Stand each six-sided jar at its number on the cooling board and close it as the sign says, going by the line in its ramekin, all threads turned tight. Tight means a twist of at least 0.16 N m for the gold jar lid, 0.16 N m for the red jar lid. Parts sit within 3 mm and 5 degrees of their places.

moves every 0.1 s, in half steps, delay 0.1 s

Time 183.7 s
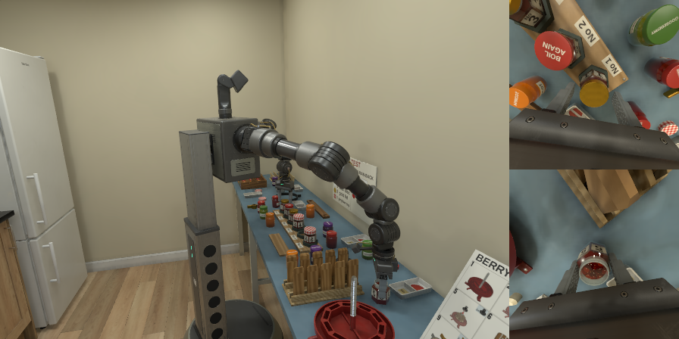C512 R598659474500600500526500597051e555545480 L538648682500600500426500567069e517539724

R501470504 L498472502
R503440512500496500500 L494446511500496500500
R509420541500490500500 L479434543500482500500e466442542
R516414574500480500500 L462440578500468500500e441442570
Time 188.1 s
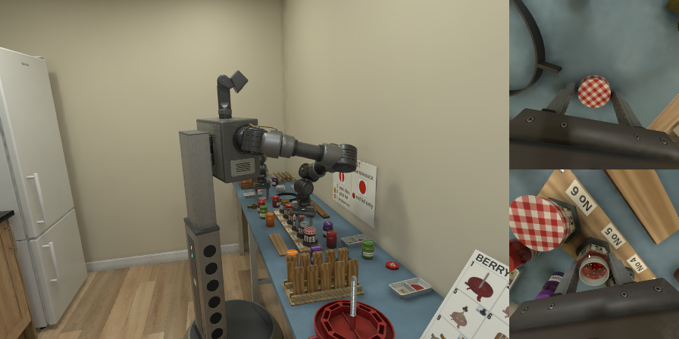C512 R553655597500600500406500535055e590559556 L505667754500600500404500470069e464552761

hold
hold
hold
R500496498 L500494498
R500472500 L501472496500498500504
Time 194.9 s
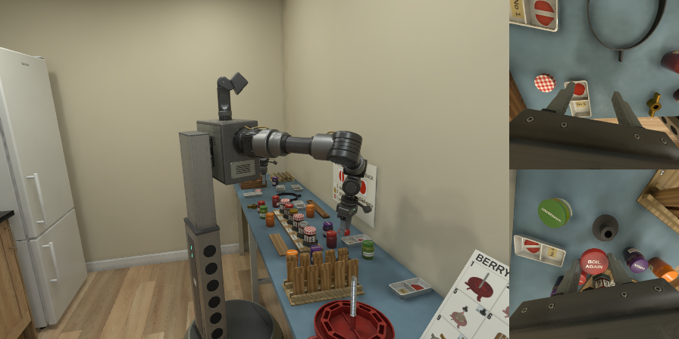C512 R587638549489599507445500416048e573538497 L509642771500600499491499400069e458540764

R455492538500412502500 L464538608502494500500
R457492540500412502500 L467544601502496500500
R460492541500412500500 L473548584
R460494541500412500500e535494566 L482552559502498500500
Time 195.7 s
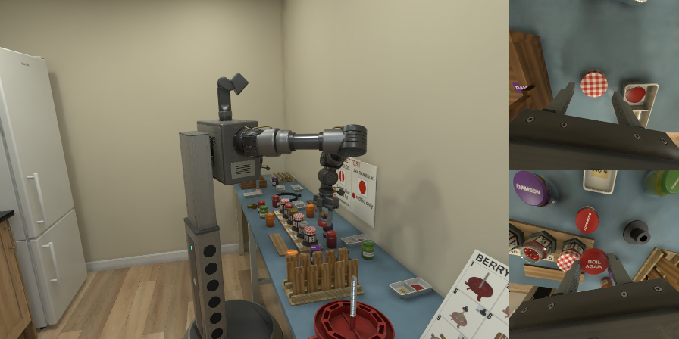C512 R570635567491599491567500426048e587535522 L499659803500600500495500400069e467556760

R465496548500412500500 L502502498
R468498552502412500500
R469500554502412500500e512498602
R471502553500414502500e505494609
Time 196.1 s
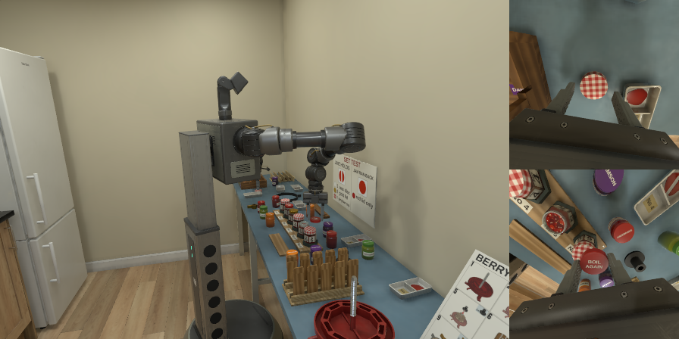C512 R562635577498599487598500482048e592535542 L499660803500600500495500400069e467557759

R473506555500414500500
R471510557500412500500
R475518553500420500500
R481528545500432500500
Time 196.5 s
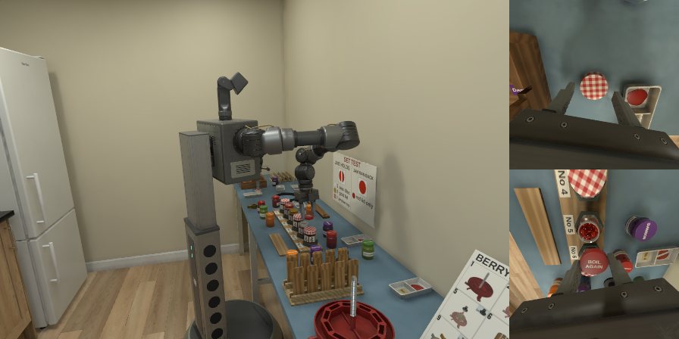C512 R556636591507599489585500552048e592538569 L499660803500600500495500400069e467557759

R486534532502454500500
R493532514500476500500
R498522502
hold
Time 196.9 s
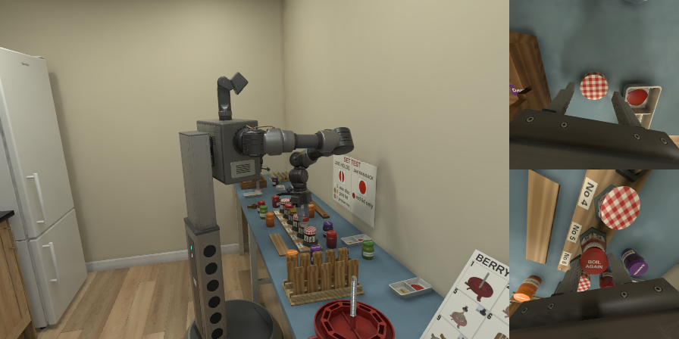C512 R553642596510599491567500574048e590544574 L499660803500600500495500400069e467557759

hold
hold
R498508500 L500516500
R498518502 L500532498
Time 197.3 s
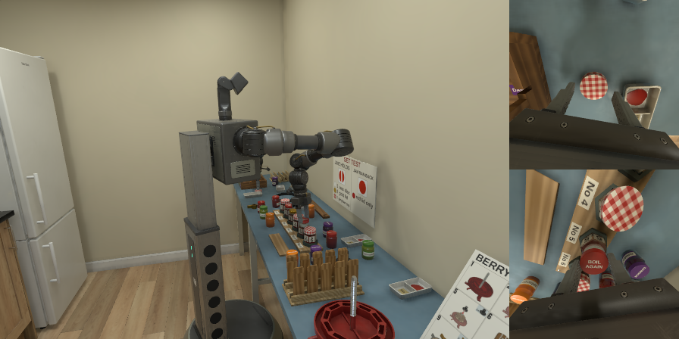C512 R553643596510599491567500574048e590545574 L499660803500600500495500400069e467557759

R500518502 L500534498
R500514500 L498524500
R500514500500500502500 L500512500
R500514500501506504500
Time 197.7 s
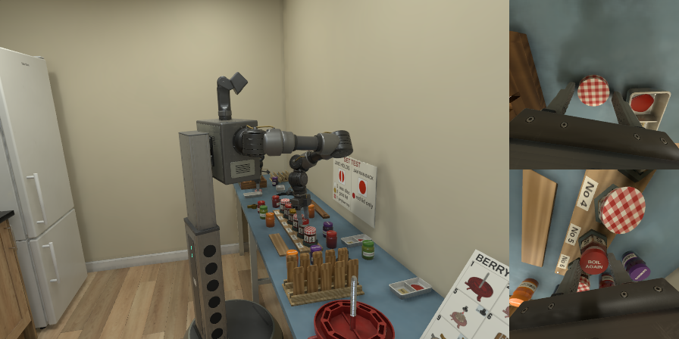C512 R553645597511599491567499574048e590547575 L499666803500600500495500400069e470563757

R500514500501530504500e499504496
R500510500498560502500
R500504500500586500500
R500504500500602498500
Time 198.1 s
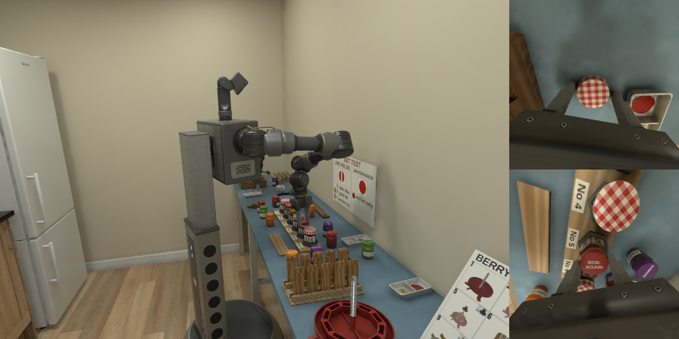C512 R553647597507599489581501558048e590547574 L499667803500600500495500400069e470563757

R502504498500608498500
R502504498500610498500
R500504500500610500500e505502464
R500504500500610498500
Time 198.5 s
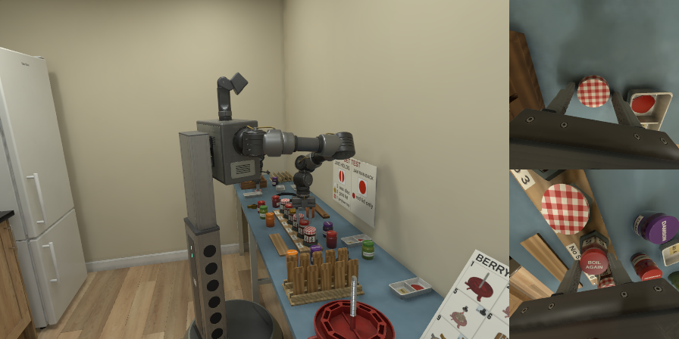C512 R553647597498599487599501487048e591548568 L499667803500600500495500400069e470563757

R500504500500608498500
R500504500500608500500
R500504500500610500500
R500504498500610500500e499508455
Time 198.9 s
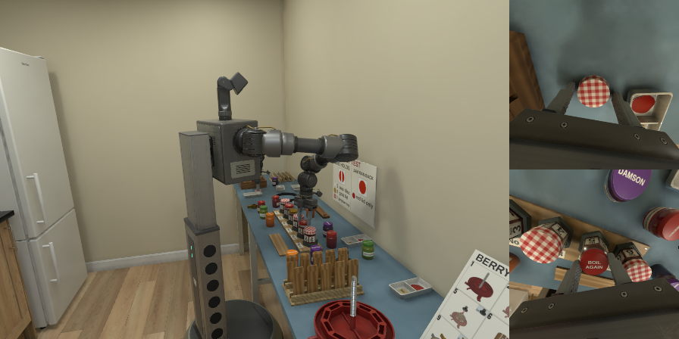C512 R553647597489599493560501420048e592549559 L499667803500600500495500400069e470563757

R500504498498610500500
R500504500498610500500
R500504500498608500500
R500504500498610500500
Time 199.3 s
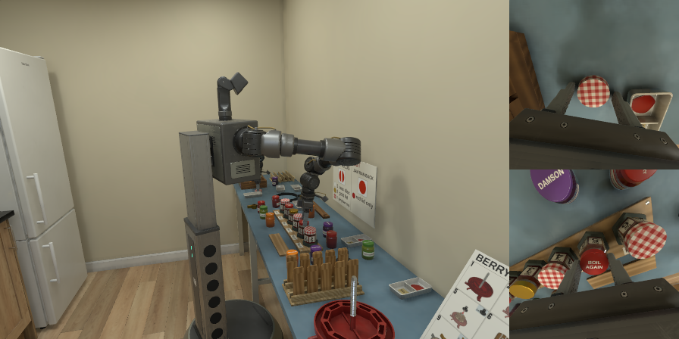C512 R553647597487599503485501401048e591551549 L499667803500600500495500400069e470563757

R498504498498608500500e495514478
R498504498498608500500
R498504500498608500500e499508496
R498504500498610502500
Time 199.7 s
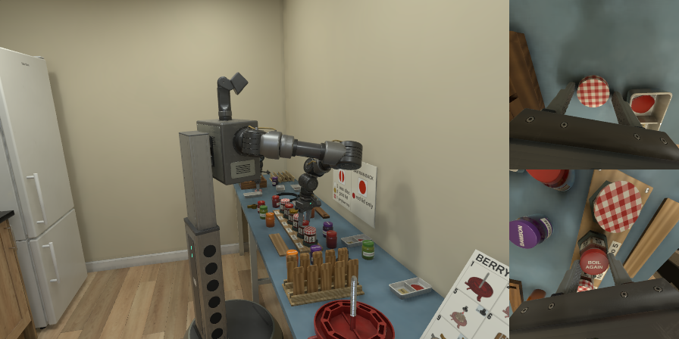C512 R553647597493599511419501441048e590554543 L499667803500600500495500400069e470563757

R500506500500610502500
R498506498500608502500e502506528 L500502500
R498504500498606502500
R498504500498598502500
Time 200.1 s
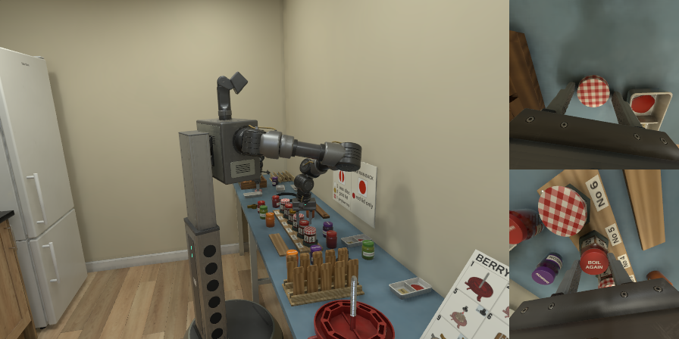C512 R553647597503599513401501516048e591555546 L499667803500600500495500400069e470563756

R498504500500562502500
R498504500500526502500
hold
hold
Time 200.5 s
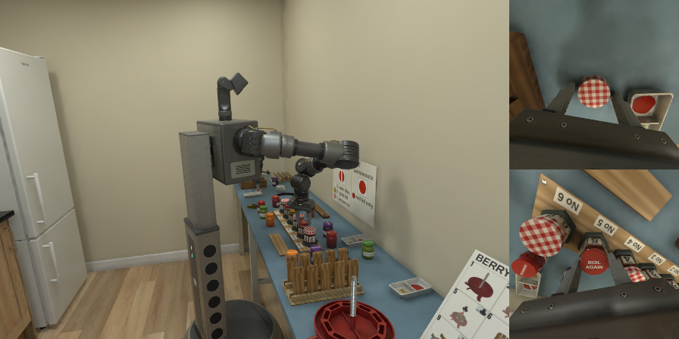C512 R553647597509599510420501559048e591555554 L499667803500600500495500400069e470563757

R500504500500500502500
hold
hold
L502500500
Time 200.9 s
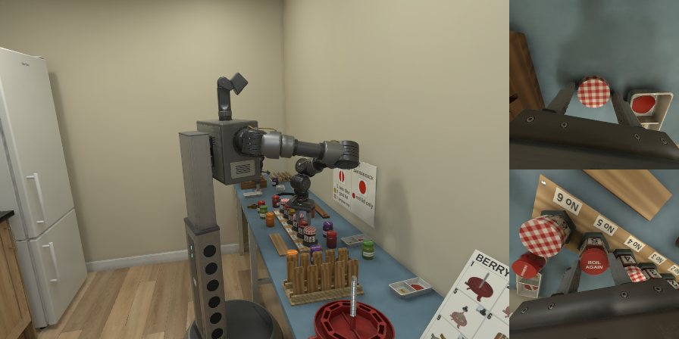C512 R553647597508599510420501560048e591555553 L499667803500600500495500400069e470563757

hold
hold
hold
R498504500500500502510 L500500500498500500479
hold
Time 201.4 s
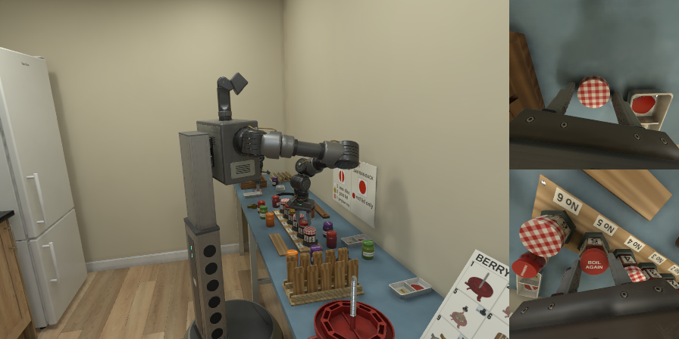C512 R553647597508599510420501560048e591555553 L499667803500600500495500400069e470564756

hold
hold
L500500500
hold
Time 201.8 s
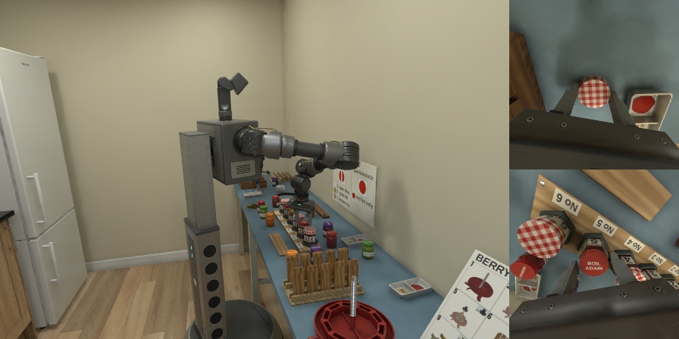C512 R553648597508599510420500560058e591555553 L499667803500600500495500400055e471564756

R500498500498480500500
R502496500495446503500 L500500500500500500504
R502496500491420504500e503484493
R500498500488406503500
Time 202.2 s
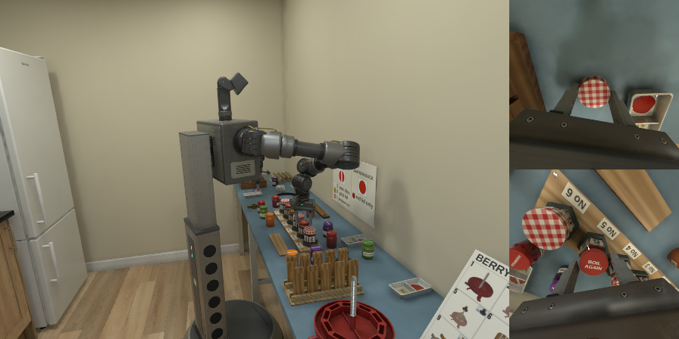C512 R553647597504600509407500537058e591555551 L499667803500600500495500400055e471564756

R498500500488400501500
R500500500488398501500 L500502500
R500500502491398498500
R500500500496396499500e500494520
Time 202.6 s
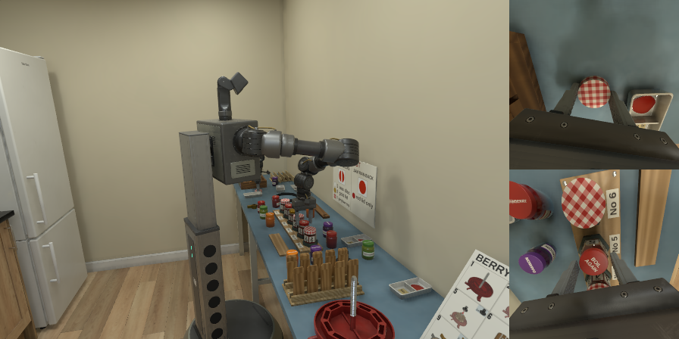C512 R553647597499600501406500466058e591553555 L499667803500600500495500400055e471564756

R500500500500396500500
R500500500500398500500
R500500498500404500500
R500500500500412500500e500498502
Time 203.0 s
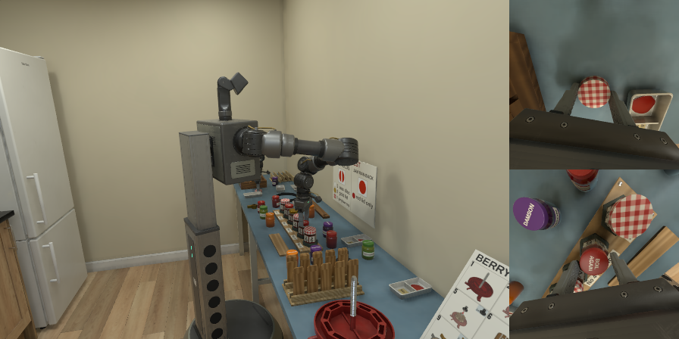C512 R553647597500600500455500411058e591552557 L499667803500600500495500400055e471564756

R500500500502436500500
R500500500502470500500
R500500498500492500500
R500500500
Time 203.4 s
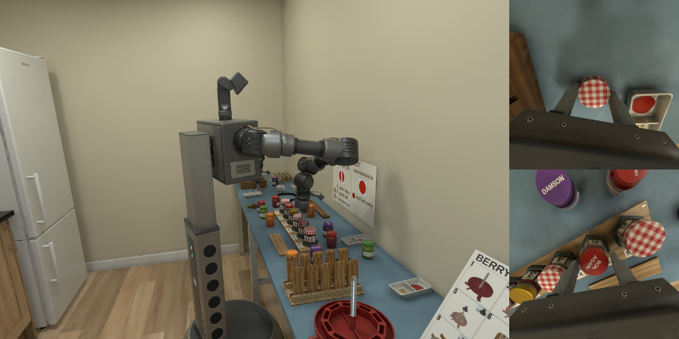C512 R553647597500600500491500400058e592552557 L499667803500600500495500400055e471564756

hold
R500500500500502500478
hold
hold
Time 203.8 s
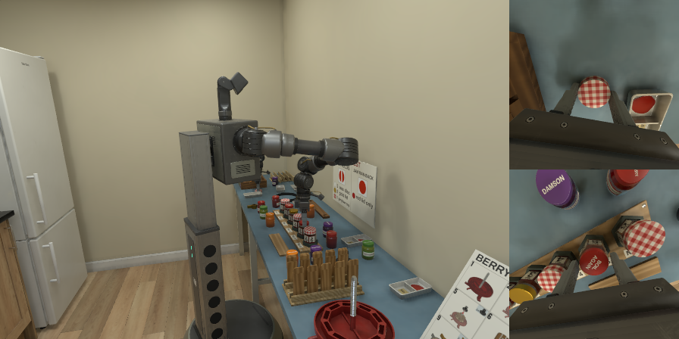C512 R553647597500600500491500400058e591552557 L499667803500600500495500400055e471564756

hold
hold
hold
R500502500500516500500
R500504500500542500500e500500502
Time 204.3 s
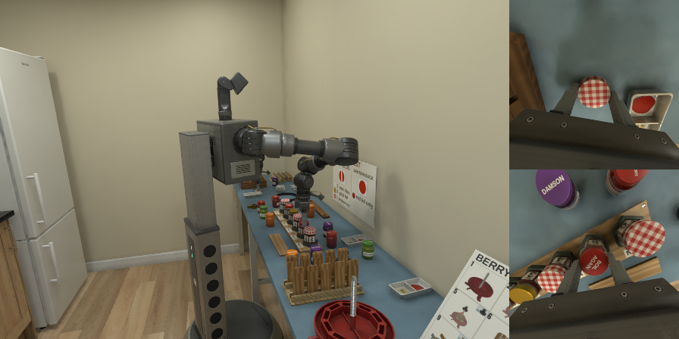C512 R553647597500600500490500401048e591552557 L499667803500600500495500400055e471564756

R500506500500570500500
R500506500500590500500
R500506500500598500500
R500506500500602500500e498504502
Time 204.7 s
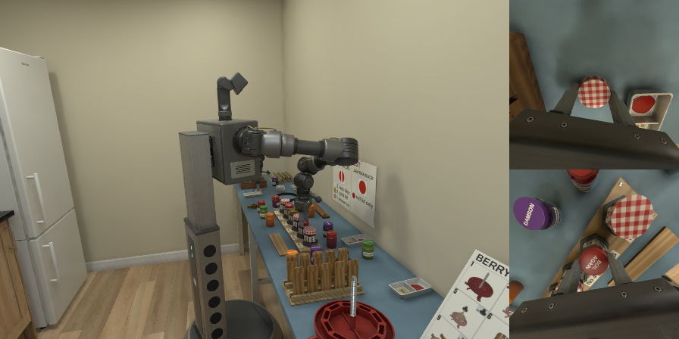C512 R553647597500600500440500420048e592552557 L499667803500600500495500400055e471564756

R500506500500602500500
R500506500500604500500
R500506500500604500500
R500506500498604500500
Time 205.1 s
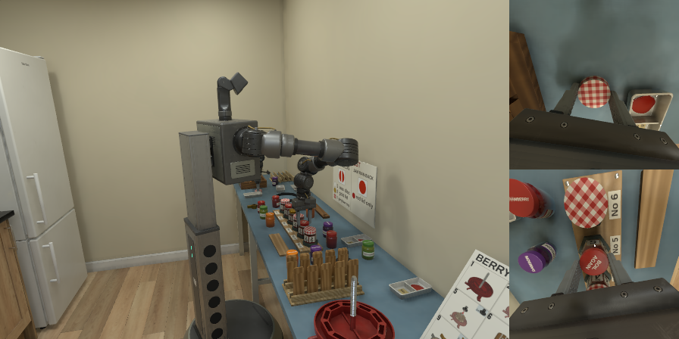C512 R553647597500600500402500482048e591553557 L499667803500600500495500400055e471564756

R500506500498602500500e499504504
R498506500500600500500
R498506500500580500500
R498506500500544500500
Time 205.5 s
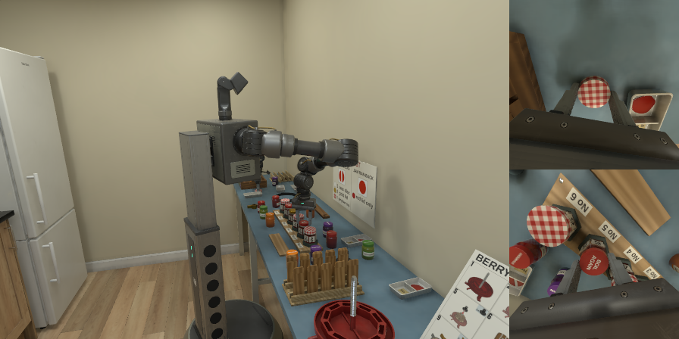C512 R553648597500600500413500549049e591553557 L499667803500600500495500400055e471564756

R498504500500516500500
R498504498
hold
R498504498498506502520
hold
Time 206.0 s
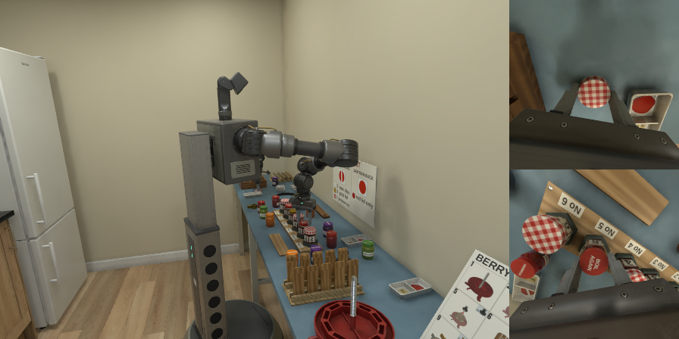C512 R553648597501600500418500558048e591554557 L499667803500600500495500400055e471564756

hold
hold
hold
hold
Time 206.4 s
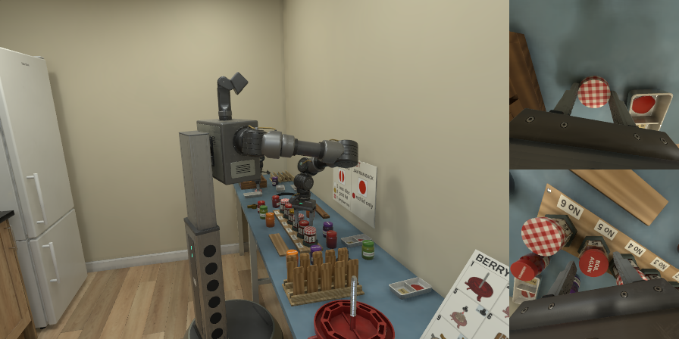C512 R553648597500600500419500559068e591554557 L499667803500600500495500400055e471564756

R500486500 L502484498
R500464500500498500500 L503456493
R506434499502484500500e506440499 L508430472500498500500
R511410494502466500500e505402497 L515418437500496500500
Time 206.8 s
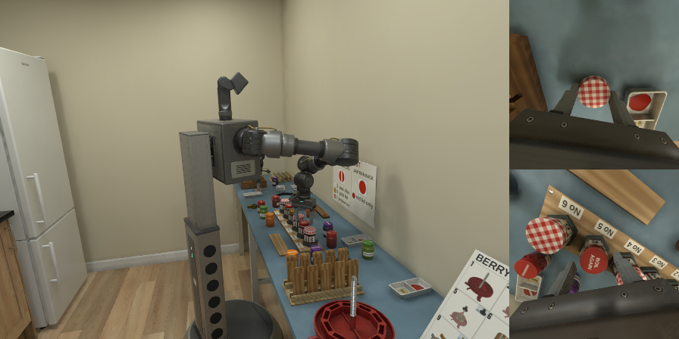C512 R553645597500600500419500559068e592551557 L500663803500600500495500400055e469559758

R516402488500450500500e504386489 L525420409500496500500e442422525
R520410488498440500500e497402478 L530436391500496500500
R522426487500440500500e493428467 L535452380498494500500
R520446489500448500500 L537466377498494500500
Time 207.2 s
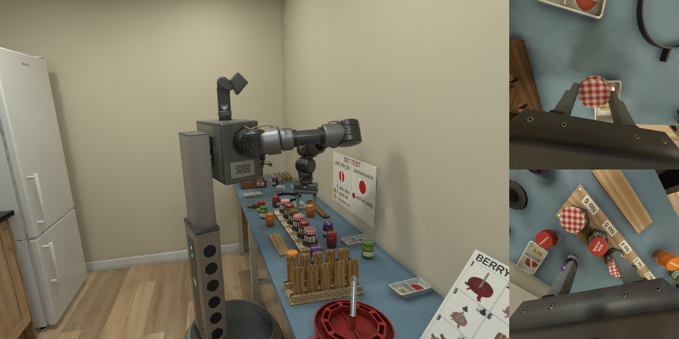C512 R556625595500600500404500529068e592530554 L504647786500600501498501400055e457544764

R515460493500458500500 L539474375498494500500
R509472496498470500500 L538478373498494500500
R505484497498484500500 L538484371498494502500
R502494500500494500500 L538486371498494502500
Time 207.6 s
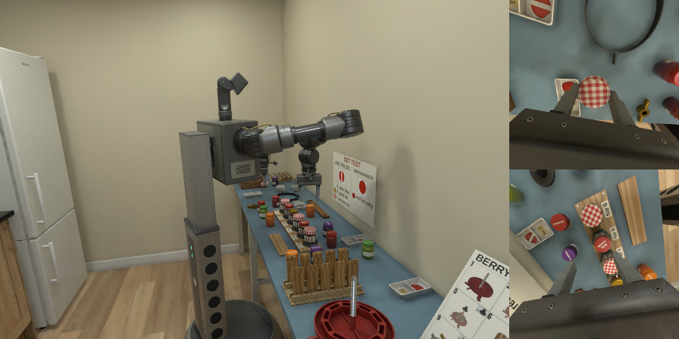C512 R559616593500600500400500498068e591522548 L512641759501600500502500400055e459541763

R502500500 L536488374498494500500e569500479
L536488374500494500500e578498473
L537490375500494500500e587502465
L536490374498494500500e589508458
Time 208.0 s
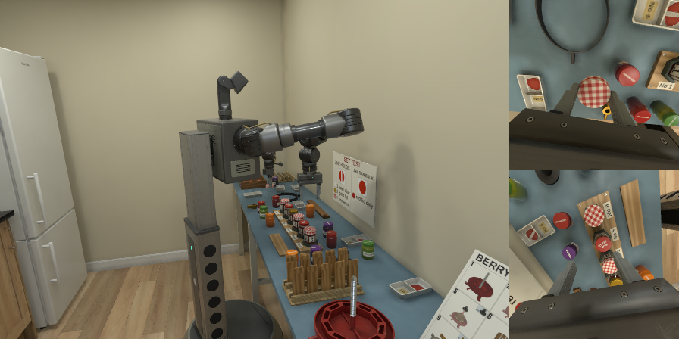C512 R560615593500600500400500495068e591521548 L520638732500600500507500400055e473541759

L539486375498494500500e593504449
L536490374500494500500e601494437
L536488374500494500500e606478424
L537488375500494500500e599484417
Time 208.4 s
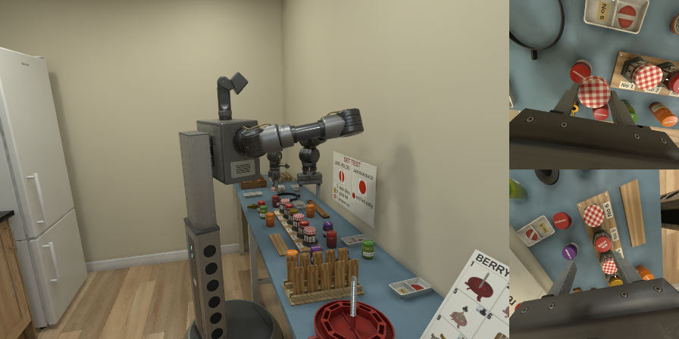C512 R560615593500600500400500495068e591522548 L528635702500600500511500401055e499540744

L538490373500494500500e593496408
L536492374498494500500e587490401
L537496375498494500500e579482393
L537498375500494500500e574492388
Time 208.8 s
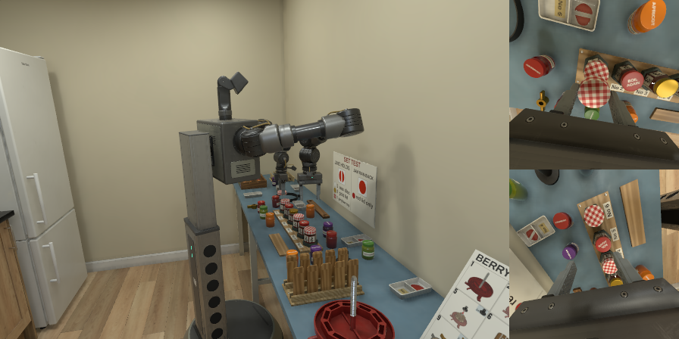C512 R560615593500600500400500495068e591521548 L535633678500600500515500401055e514538728

L537502375500494500500e559506387
L535510378500494498500
L529522398500496498500
L524530421
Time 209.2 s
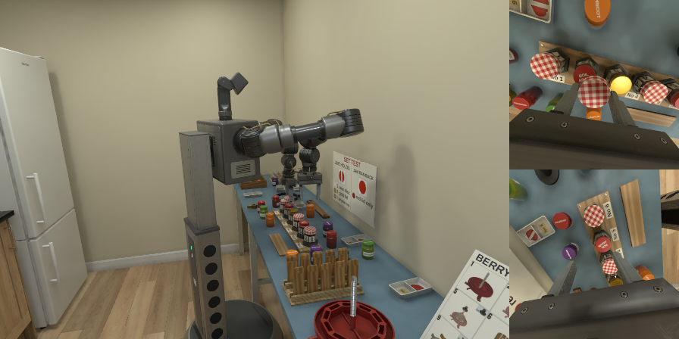C512 R560615593500600500400500495068e591522548 L543635651499600500520501402055e527539703

L515536448498498500500
L508532478
L502522498
L498510502500500498500
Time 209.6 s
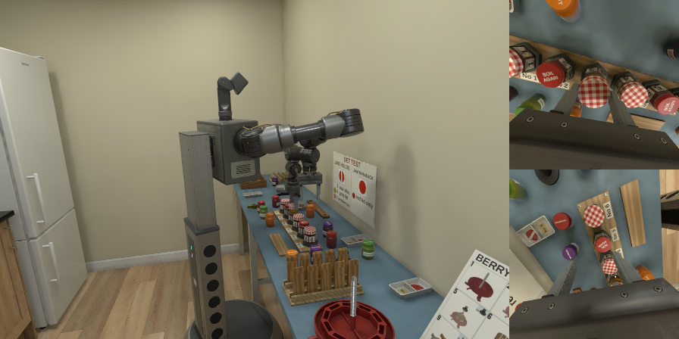C512 R560615593500600500400500495068e591522548 L546641639499600500521500402055e530545691

hold
hold
hold
L500500500
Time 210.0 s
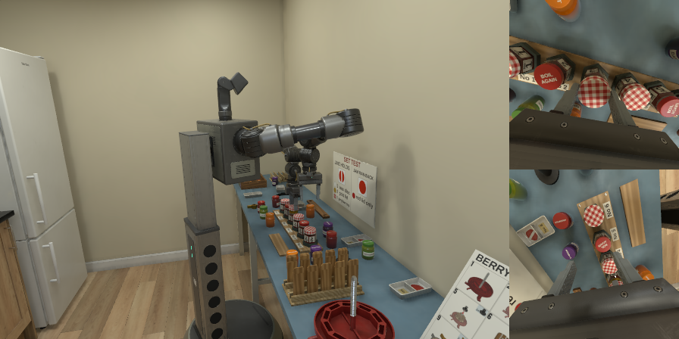C512 R560615593500600500400500495068e591522548 L546642640500600500521500402055e530546692

hold
L500506500
L500520498
L498526498
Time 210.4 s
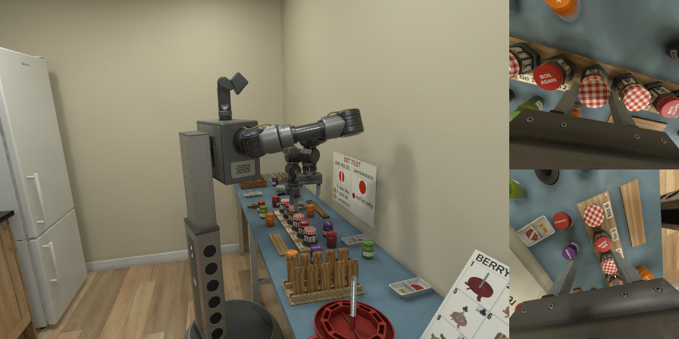C512 R560615593500600500400500495068e591522547 L546644640500600500521500402055e530547691

L498524498
L500518500
L500508500
hold
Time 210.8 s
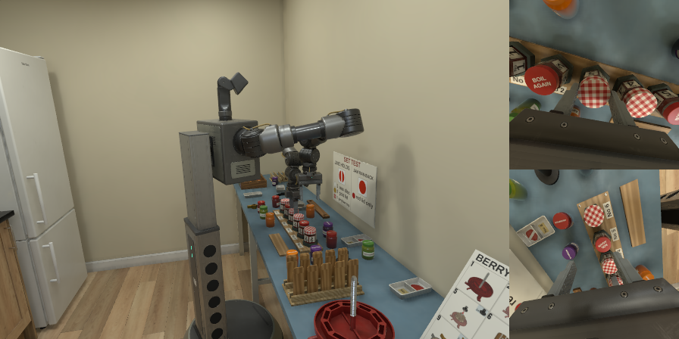C512 R560615593500600500400500495068e591522548 L546648639500600500521500402055e530550691

hold
L500502500500500498500
L500502500501500494500
L500502500500500492500
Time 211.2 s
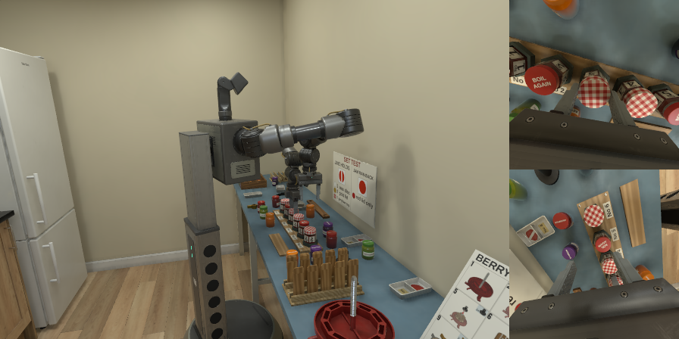C512 R560615593500600500400500495068e591522548 L546648639501600500521500402055e530550690

L500502500502500491500
hold
L500502500501500496500
hold
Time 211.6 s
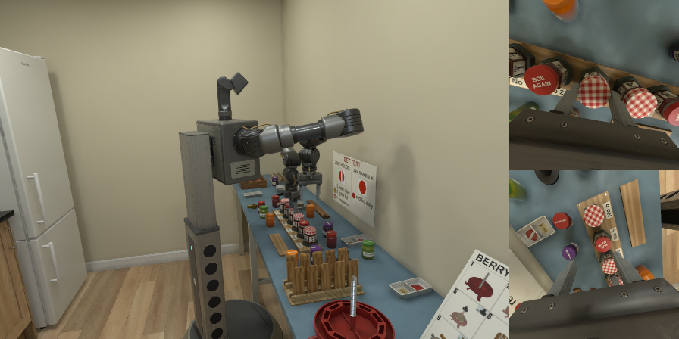C512 R560615593500600500400500495068e591522548 L546648639506600501521500402054e530550690

hold
hold
L500502500500500500514
hold
hold
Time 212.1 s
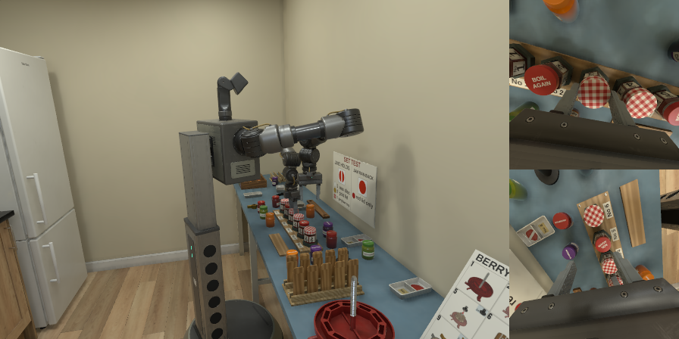C512 R560615593500600500400500495068e591522548 L546648639507600501522500402057e530550691

hold
L498486500
L498462500
L484440499
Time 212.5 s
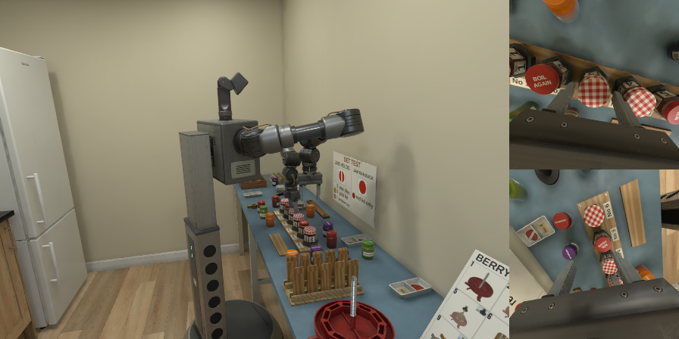C512 R560615593500600500400500495068e591522547 L546646639507600501521500402068e530550691

L455426500501500504500
L431432501499500506500e502434510
Re500500500 L415454502497500507500e499436504
L413476503498500509500
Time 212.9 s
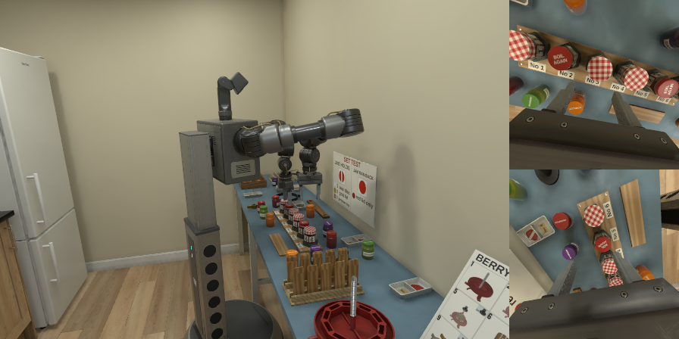C512 R560615593500600500400500495068e591522547 L536632639505600501521500402068e530539693

L423490502
L443496502499500506500
L461500500
L477500499
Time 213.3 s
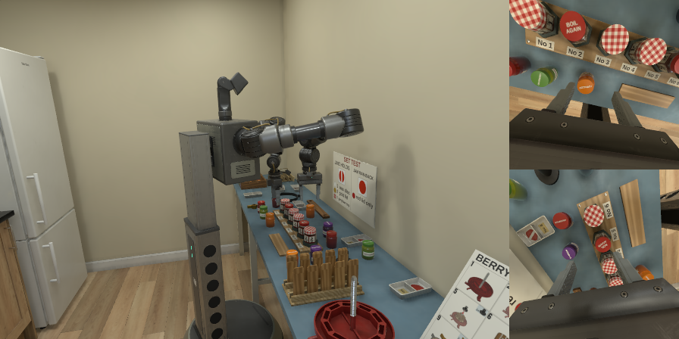C512 R560615593500600500400500495068e591522547 L521630640501600500521500402068e530535693

hold
hold
hold
hold
